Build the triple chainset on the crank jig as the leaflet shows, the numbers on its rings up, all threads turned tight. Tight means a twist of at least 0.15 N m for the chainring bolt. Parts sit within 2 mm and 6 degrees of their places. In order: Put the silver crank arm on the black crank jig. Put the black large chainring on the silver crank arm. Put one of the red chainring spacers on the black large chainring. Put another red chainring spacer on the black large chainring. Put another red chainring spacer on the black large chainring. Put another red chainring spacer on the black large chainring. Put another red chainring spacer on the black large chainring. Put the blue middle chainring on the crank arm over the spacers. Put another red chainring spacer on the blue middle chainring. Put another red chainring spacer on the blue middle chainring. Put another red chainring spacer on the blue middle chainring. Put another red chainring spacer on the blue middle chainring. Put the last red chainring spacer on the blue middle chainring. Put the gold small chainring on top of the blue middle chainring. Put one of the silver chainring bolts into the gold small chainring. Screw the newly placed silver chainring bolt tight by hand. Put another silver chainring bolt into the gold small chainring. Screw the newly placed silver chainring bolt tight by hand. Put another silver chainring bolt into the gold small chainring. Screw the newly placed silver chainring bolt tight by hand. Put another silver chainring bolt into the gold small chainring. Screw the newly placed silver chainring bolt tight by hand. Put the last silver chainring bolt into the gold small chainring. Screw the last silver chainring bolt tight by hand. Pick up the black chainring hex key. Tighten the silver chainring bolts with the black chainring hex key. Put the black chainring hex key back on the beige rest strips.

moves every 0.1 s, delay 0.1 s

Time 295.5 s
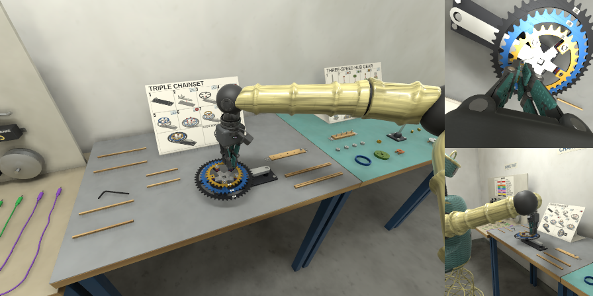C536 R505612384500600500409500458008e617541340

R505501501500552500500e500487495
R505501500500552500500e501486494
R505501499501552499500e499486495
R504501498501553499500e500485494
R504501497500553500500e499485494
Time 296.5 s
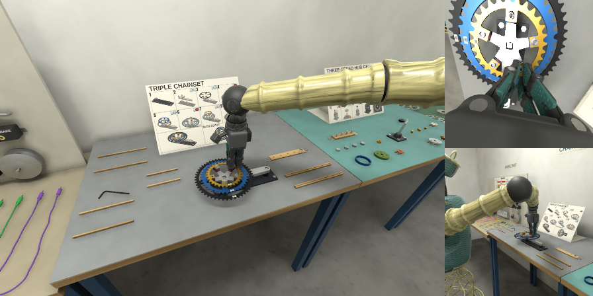C536 R509613382499600500486500599008e616527333

hold
hold
R500500501500489500510
R500500502500476500506e503509503
R499500503500463500500e504514505
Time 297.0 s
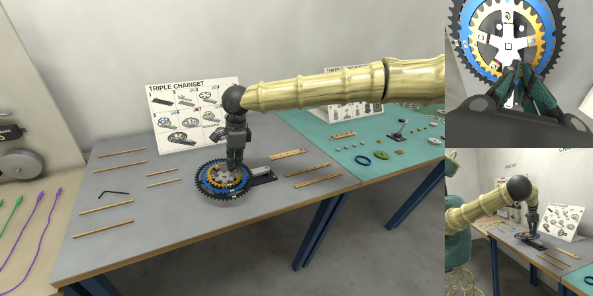C536 R509612382500600500483500599016e615525333

R498499504500453500500e503514505
R497498504500448500500e502516506
R496498503500448499500e500516507
R495500503500449500500e499515507
R495500502500448500500e500514506
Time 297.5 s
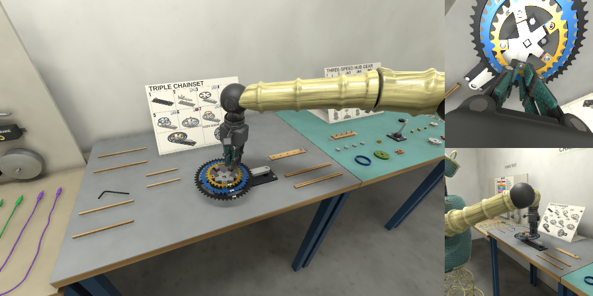C536 R507612384500600500412500548014e617533336

R495500500500448500500e499514506
R495500500500447499500e498513506
R495501499500448499500e499512505
R495500498500449500500e500512504
R496500497499448500500e500512504
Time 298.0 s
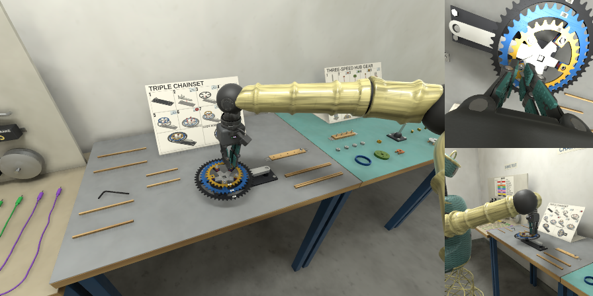C536 R505612384500600500411500454014e617540339

R496500496499448500500e500511504
R497500496500448500500e501511503
R498501495500450500496e502511502
R499501496500459500500e501509502
R499501497500470500500e501506501
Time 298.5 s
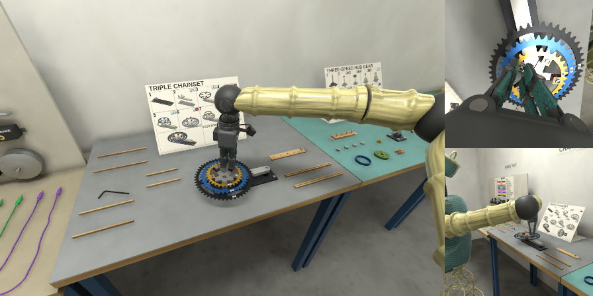C536 R503612382500600500486500401011e617547341

R500501499500485500500
R500501500500497500490
R500501501500511500500
R500501502500524500500e498496500
R500501503500537500500e498495500
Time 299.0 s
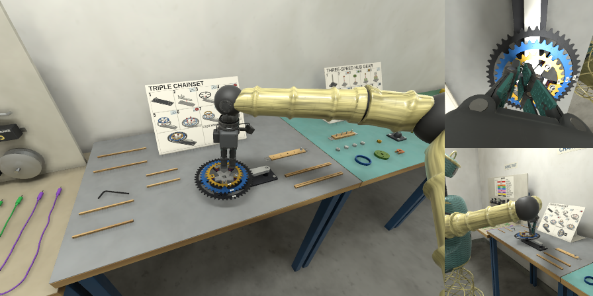C536 R503612381500600500494500400008e617547341

R501501504500548500500e498492499
R502501504500553500500e500490497
R503501504501554500500e498489497
R504501503501555500500e500488496
R505501503500554500500e500488496
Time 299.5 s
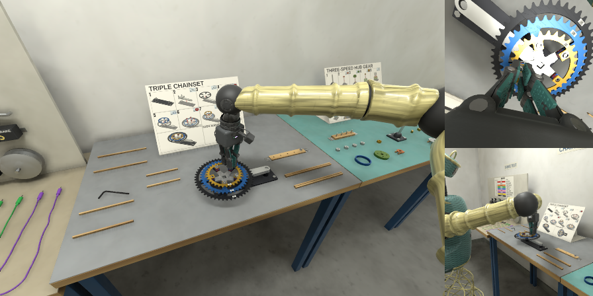C536 R504612383500600500417500444008e617543340

R505501502500553500500e500487495
R505501501501551499500e500487495
R505501500501551499500e500487495
R505501499500551500500e500486494
R505501498500551500500e500486494
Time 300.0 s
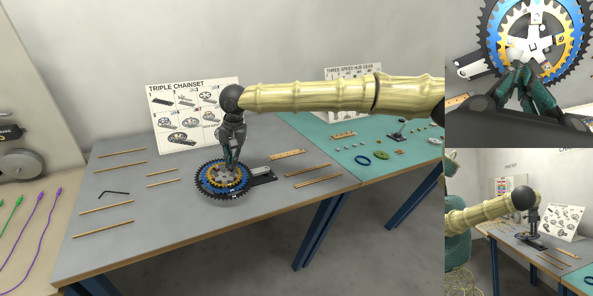C536 R507613384500600500405500530008e617536337

R504500497500551500500e499485494
R503500497501544499500e498486495
R502500498500534499500
R502500499500521500500
hold
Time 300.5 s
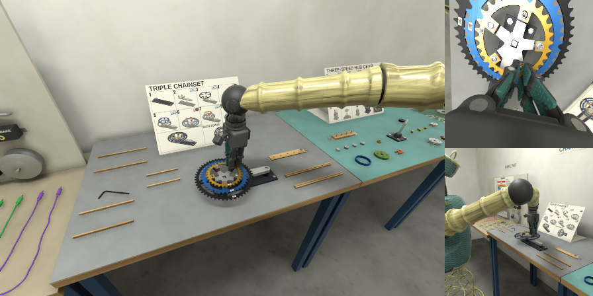C536 R509613382500600500462500593008e617529335

hold
R501498501500500499510
R501497501500500499508
R500497500
hold
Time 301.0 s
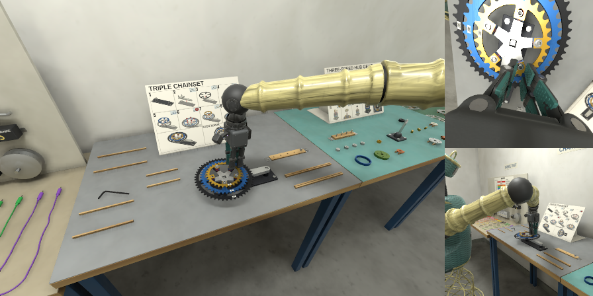C536 R509612382500600500466500594017e616528334

hold
hold
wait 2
R500490500500499500503e502499498
R502482501500497500504e504497496
R509485505500486500500e509502496
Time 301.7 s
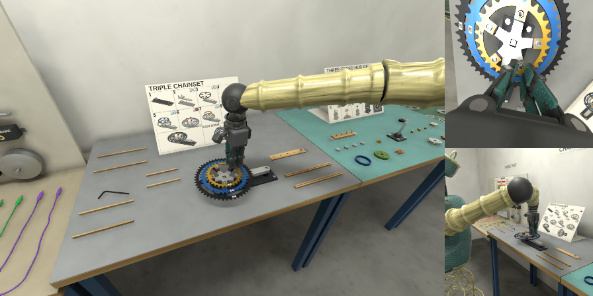C536 R509610382500600500465500594018e617527333

R517493509500473500500e514509496
R525500513500463500500e518516496
R529502515500457500500e520519495
R530502516500455500500e520520495
R529503516500455499500e518518495
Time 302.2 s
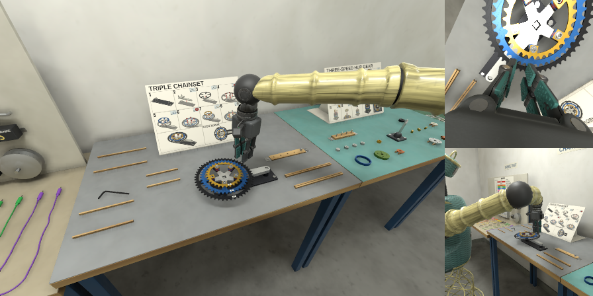C536 R519606388500600500422500563020e625533331

R529503516500455499500e516517495
R529503516500456499500e516518495
R528502515500456500500e515515494
R529502516500455500500e514514494
R529503516500455499500e512514495
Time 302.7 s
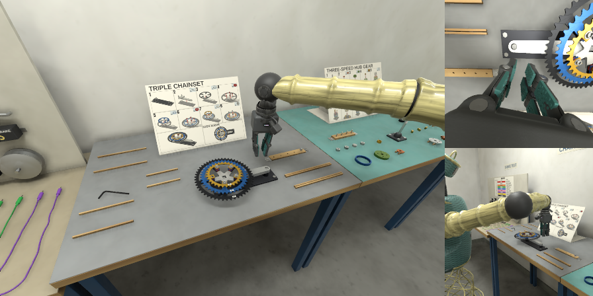C536 R535608397499600500401499484020e634542328

R529503516500455499500e512513494
R529503515500455500500e511512494
R529502515500455500500e511511494
R529502516500455499500e509510495
R528503516500455499500e508509495
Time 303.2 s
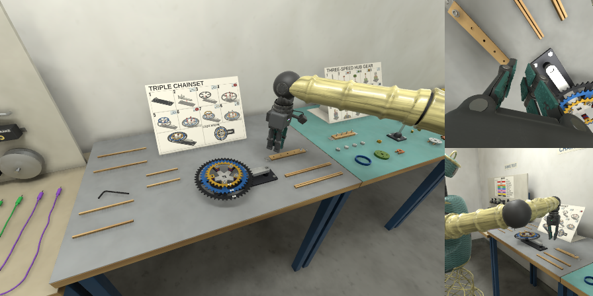C536 R550609405499600500439499420020e641549324

R528502515500456500500e508510495
R528501515500457500500e508509495
R528502515501457499500e506509497
R527502515501457499500e506507496
R527503515500458500500e505507497
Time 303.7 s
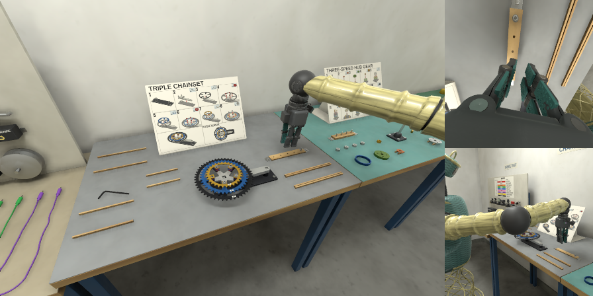C536 R567611414500600500526500404020e645555322

R527508515500463500500e504508498
R526514514500470500500e505511497
R523520512500482499500e504511498
R519523510e503511499
R511521506
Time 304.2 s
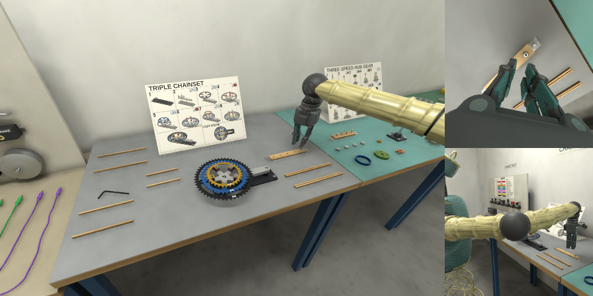C536 R581617422500600500576500435020e647560321

R506515503501500500500
R502508501
hold
hold
hold
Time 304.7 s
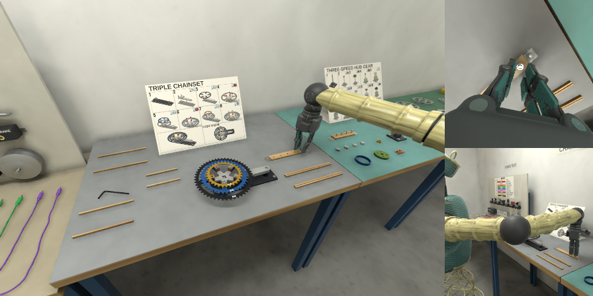C536 R585624424500600500577500436020e648563321

hold
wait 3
R499501500500500500495
R499503499
R499504499
R500504500
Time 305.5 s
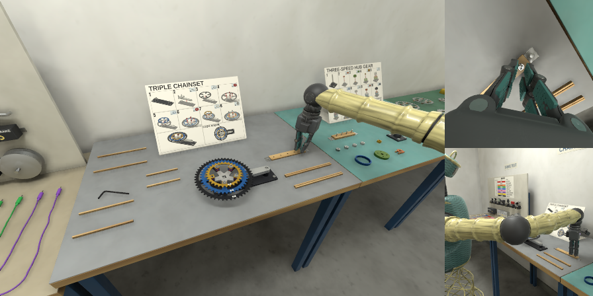C536 R585625424500600500577500436015e648563321

hold
hold
R499499499500500500495
hold
hold
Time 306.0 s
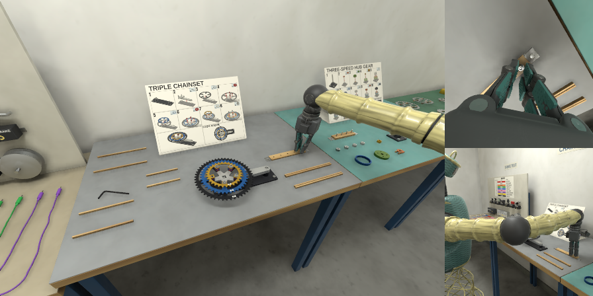C536 R585626424500600500577500436013e648563321

hold
R500500500
R500501500
hold
R499501500
R499501500500500500490
hold
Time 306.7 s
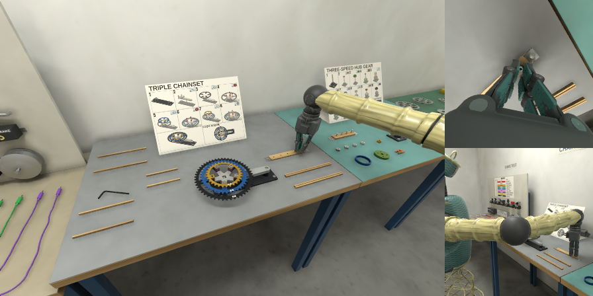C536 R585626424500600500577500436010e648563321

hold
hold
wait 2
R500495500
R499488499
R495481497500497500500e500495499
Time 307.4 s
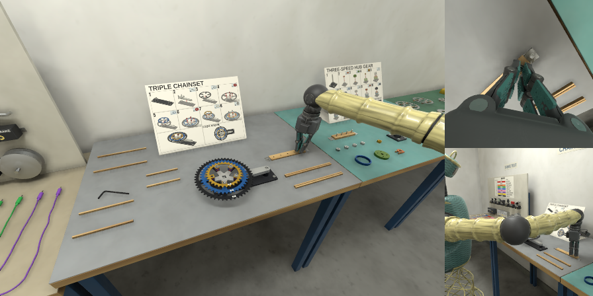C536 R585625424500600500577500436008e648563321

R491478495500494500500e499495500
R485471492500490500500e498490500
R479466487500486499500e497486500
R468471480500482499500e496486501
R459482475499481500500e494491504
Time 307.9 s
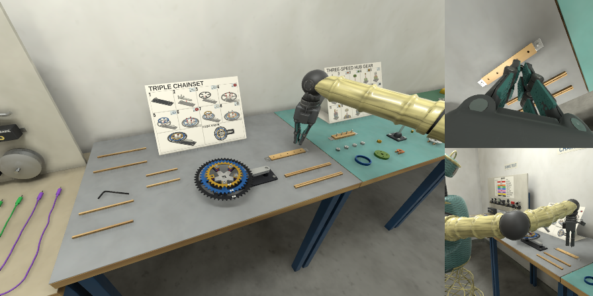C536 R577610419500600501587500451008e647558321

R453491473499480500500e493495506
R451497471499480500500e491497508
R449499470499480500500e490497509
R450499470499481501500e487496511
R449499470499481501500e486497512
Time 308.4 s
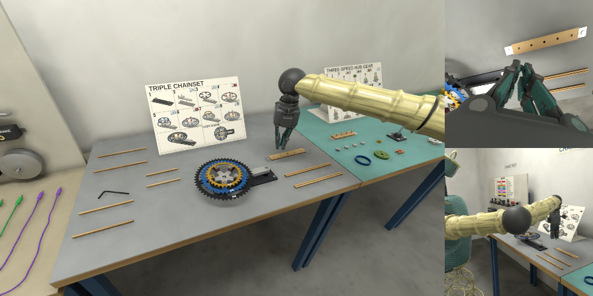C536 R554607405501600500598499483008e643555324

R449499469499480501500e484499514
R450499470500480500500e482498515
R449500470500480500500e479495516
R449499470499480500500e477495517
R450498470499480501500e474497518
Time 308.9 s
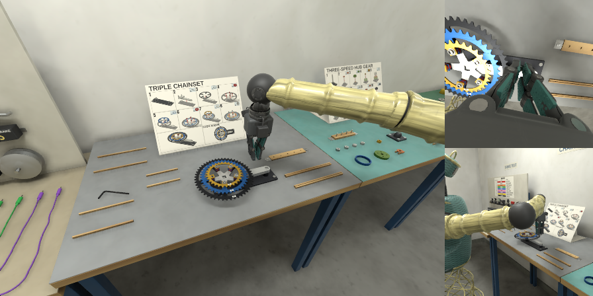C536 R525606387501600501597499524008e633552331

R451499470499481501500e471498519
R452499471499481500500e470497519
R455500473500483500500e469497518
R461502477500487500500e473498515
R470505481500492501500e479500511
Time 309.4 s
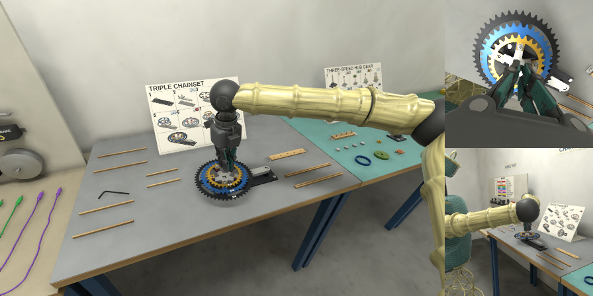C536 R499606371501600500584499555008e618550341

R479507487e485502508
R488508493e491503505
R495507497e498503502
Re499503501
hold
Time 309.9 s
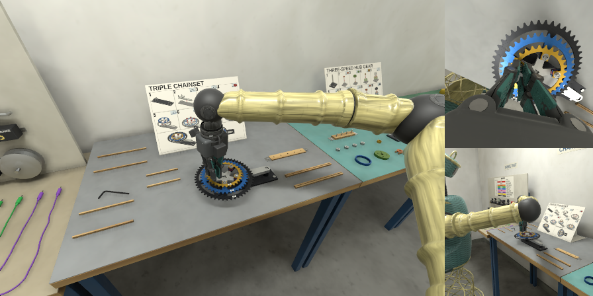C536 R491609366500600500581500559008e610551345

hold
R500500500
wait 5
R500500500
R500501500
R501502500
R500502500
R500502500
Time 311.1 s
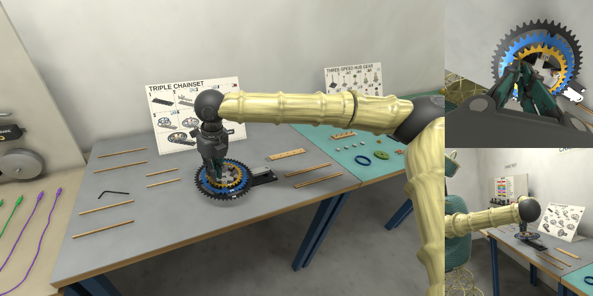C536 R492610366500600500581500559008e611552345

R500503500
R500504500
R500504500
R499503500
hold
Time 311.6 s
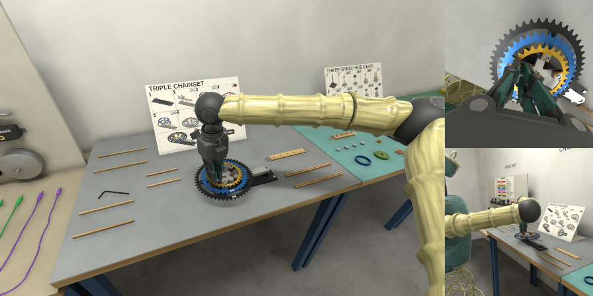C536 R492612366500600500581500559008e611552346

hold
R499502499500512500500
R498502499500525500500e498496500
R497502499500536500500e496494500
R496502499500545500500e495492500
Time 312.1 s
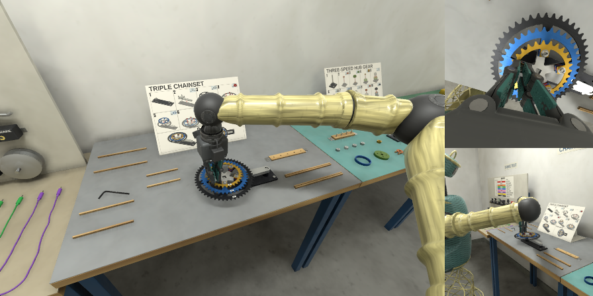C536 R491612366500600500590500543008e610551346

R495502500500551500500e494490500
R495502501500552500500e494489500
R495502501500552500500e494487499
R496502502500553500500e494487499
R496501503500553500500e496486498
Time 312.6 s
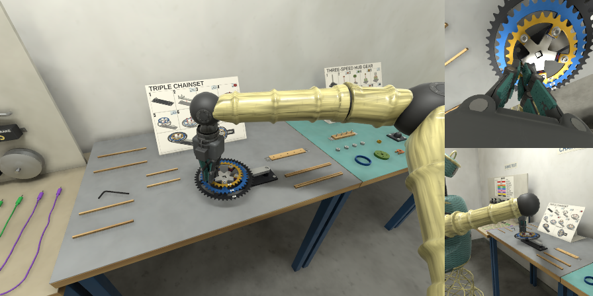C536 R488612366500600500585500447008e607545345

R497501504500554500500e495487498
R498501504501553500500e496486497
R499501505501553500500e496486497
R500501505501553500500e496485496
R501501505501553500500e495485496
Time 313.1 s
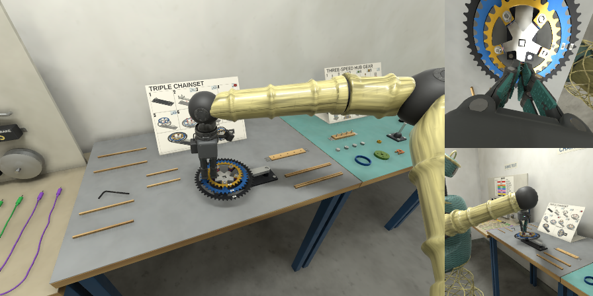C536 R487612369500600500502500400008e604537344

R502501505501553500500e497484495
R503501504500554500500e497483494
R503501504500553500500e497483494
R504501503501553500500e497482493
R504501502501552500500e498481492
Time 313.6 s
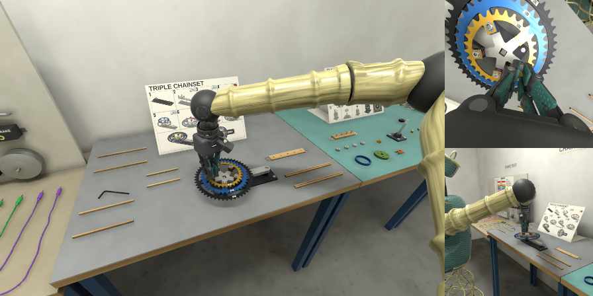C536 R488612371500600499417500444008e602529341

R505501501501553500500e497481492
R505501500500553500500e496480491
R505501499500552500500e496479490
R505501499500553500500e494479490
R504501498500553500500e492478490
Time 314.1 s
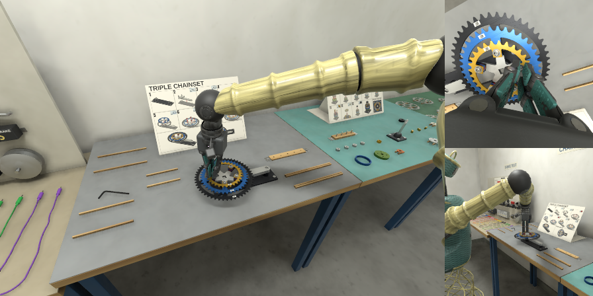C536 R491612371499600500408500539008e601518337

R503501497500552499500e490477489
R503501497501545499500
R502501497501535499500e492483492
R501501498500521500500
hold
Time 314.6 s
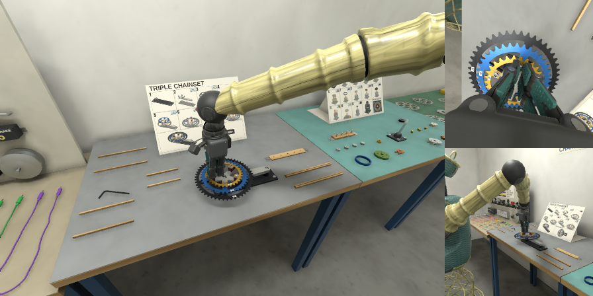C536 R493612370500600500465500594008e597507331

R500501500500501500500
hold
R500501500500499499510
R500500501500491499506
R499500502500479500500e504510505
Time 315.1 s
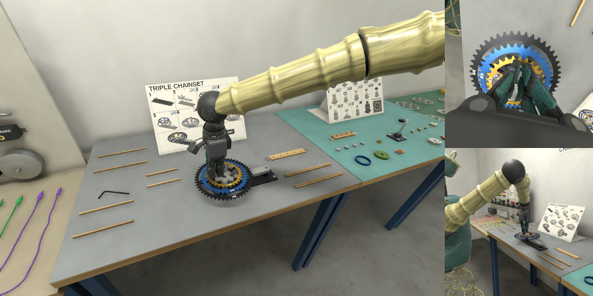C536 R492612369500600500468500595008e597506331

R497499503500465500500e508517509
R497499503500454500500e508521511
R496500503500449499500e508523511
R496500502500447499500e507523511
R495499502500447500500e506522510
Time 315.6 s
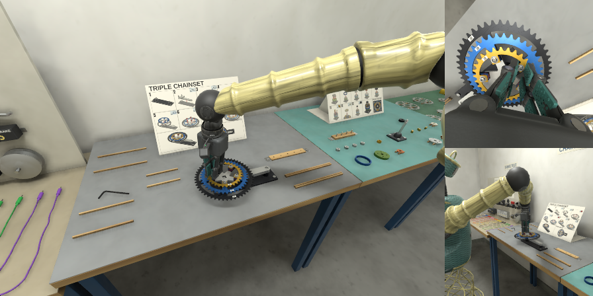C536 R491612371500600500411500545014e600515335

R495499501500448500500e504521510
R495500499499447499500e503519509
R495500499499447499500e502519509
R495500498500448500500e503517507
R496501497500448500500e503517507
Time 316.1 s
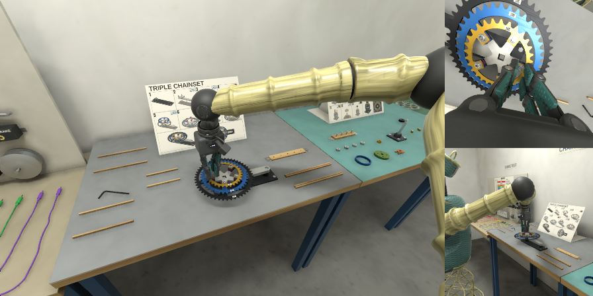C536 R489612371500600500414500450014e602526340

R497500496500448500500e503517506
R497500496499448500500e503517506
R498500495500447500500e503516505
R499500495500448500500e503515504
R500501495500447499500e504516504
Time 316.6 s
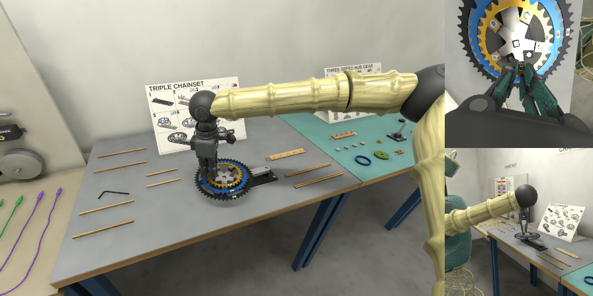C536 R487612369500600500494500400014e604535343

R501501495500447499500e504515504
R502500495499448500500e505515503
R503500496499447500500e505514502
R503500497500448500500e504514502
R504500498500448500500e505512501
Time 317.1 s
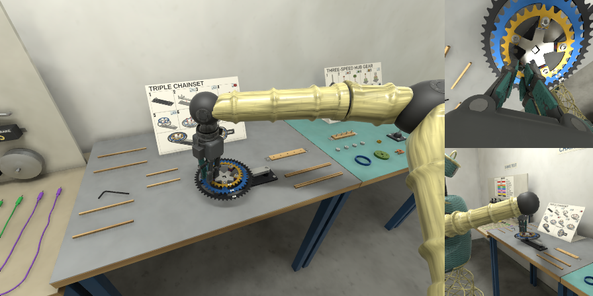C536 R488612367500600500581500441014e606543345

R504500498500448500500e505513501
R505501499500448499500e506513501
R504500500499449499500e504514502
R503500501499450500500e504512501
R503501501500453500496e503511501
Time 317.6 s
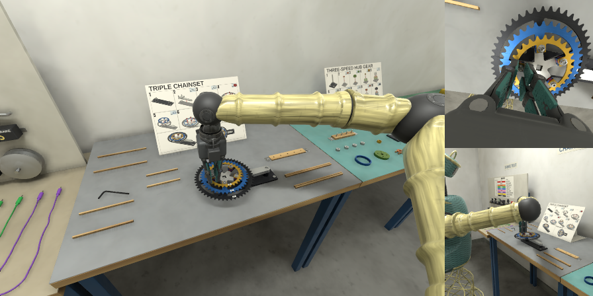C536 R491612366500600500595500532014e609550346

R503501502500461500500
R502501502500473500500
R501501501500487500500e502505500
R500502499500500499490
R499502498500515499500
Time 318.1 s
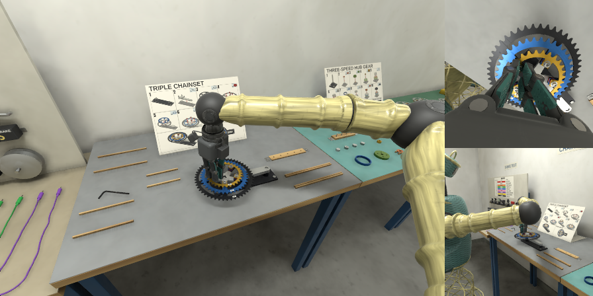C536 R492612367500600500567500575010e611554346

R498502498500528500500e498495500
R497502498500540500500e498494500
R496502498500548500500e496491500
R495502499500551500500e496488499
R495502499500551500500e496488499
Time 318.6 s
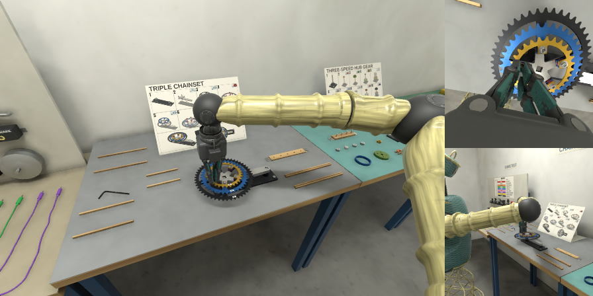C536 R490612366500600500598500519008e610551346

R495502500500552500500e496488499
R495502501500553500500e495487499
R495502502500554500500e494487499
R496501503500555500500e494488499
R497501504501554500500e495487498
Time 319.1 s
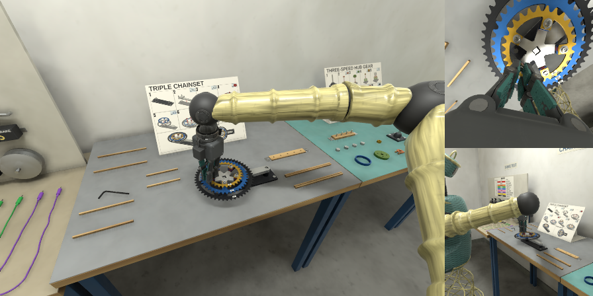C536 R488612367500600500571500429008e606544345

R497501505501554500500e495487498
R498501505501553501500e496487497
R499501505501554501500e496485496
R500501505500553500500e496485496
R501501505500553500500e496485496
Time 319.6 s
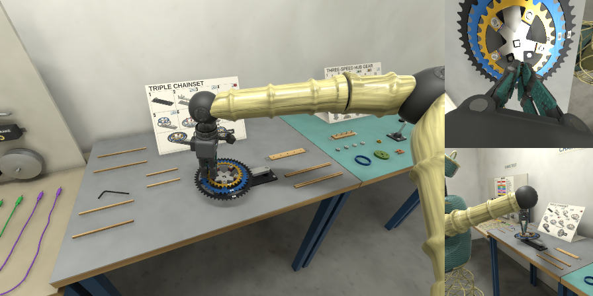C536 R487612369500600500479500402008e604536344

R502501504501553500500e497484495
R503501504501553500500e498483494
R504501503501553500500e498483493
R504501502501553500500e498482492
R505501502500552500500e497481492
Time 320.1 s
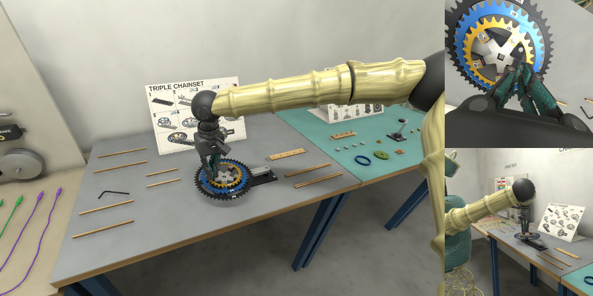C536 R489612371500600500406500465008e603528341

R505501501500553500500e497480491
R505501500501552500500e496480491
R505501499501552500500e495479490
R504501498501552500500e493477490
R504501497500553500500e491477489
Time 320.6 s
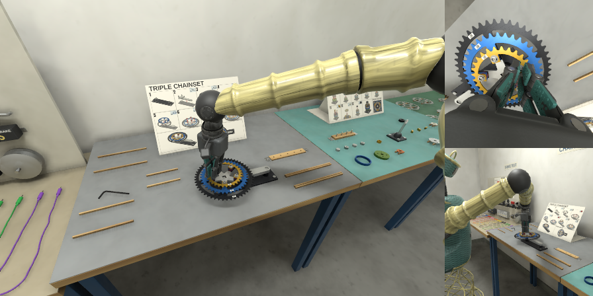C536 R491612371499600500419500559008e601517336

R503501497500552499500e489476489
R502501497500544499500
R501501498501532500500e492484492
R501501499500518500500
hold
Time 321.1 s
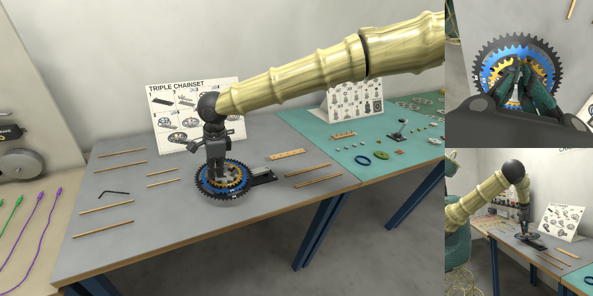C536 R492612369499600500484500599008e597506331

R501501500500501499500
hold
hold
R500501502500487500510
R500500503500473500506e507513507
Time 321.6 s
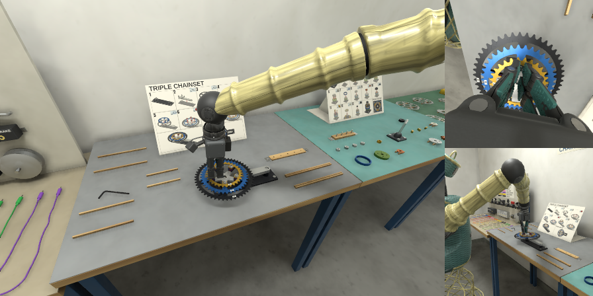C536 R492612369500600500485500599008e596505330

R499500504500461499500e509520510
R497499504500452499500e509523511
R496500503500448500500e508523511
R496499502500447500500e507522511
R496499502500448499500e505521511
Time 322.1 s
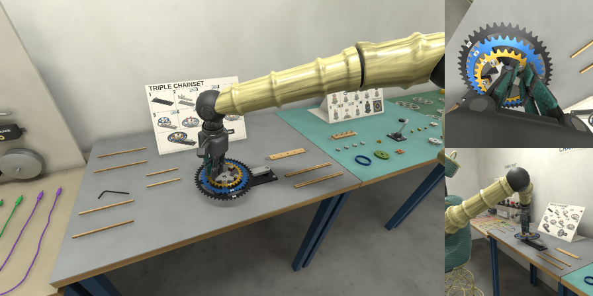C536 R491612371500600500417500556014e600515335

R495500501500448499500e503521510
R494501500499447500500e503520509
R495500499499447500500e503519508
R496500499500448500500e502519508
R496501497500448500500e502518507
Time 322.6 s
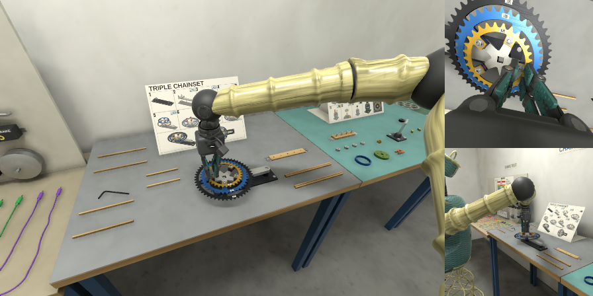C536 R489612371500600500408500461014e602526340

R496500497500448500500e502516506
R497500496500447500500e502516506
R498500495500448499500e502516506
R498500495500448499500e502515505
R499501495499447500500e503515504
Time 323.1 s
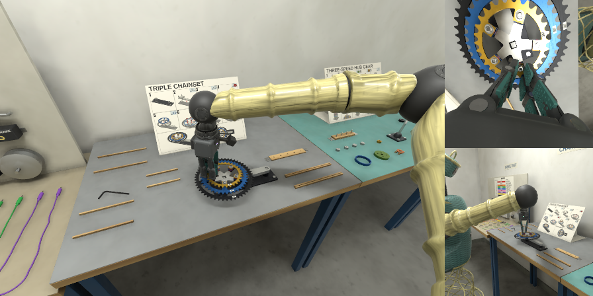C536 R487612369500600500482500402014e604536344

R500500495499447500500e504514503
R501500495500448500500e504514503
R502500495500447500500e505514502
R503500496500447500500e505515502
R504501497500448499500e505514502
